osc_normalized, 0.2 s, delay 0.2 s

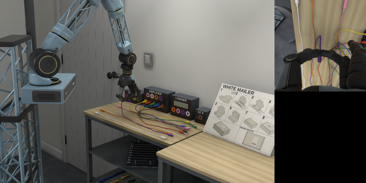R 461 363 112, -3 12 -99, 70 72 6, 0, tips 0 -12 158, 30 96 176, 0 9 160, -30 96 175. Base. Camera 548 -1797 757, -1 97 -26, 100 1 1

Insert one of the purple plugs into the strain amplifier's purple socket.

[0.108, 0.017, 0.011, 0.001, -0.016, 0.419, 1.00, 0.000, 0.000, 0.000, 0.000, 0.000, 0.000, 0.000, 0.000, 0.000, 0.000, 0.000, 0.000, 0.000, 0.000, 0.000]
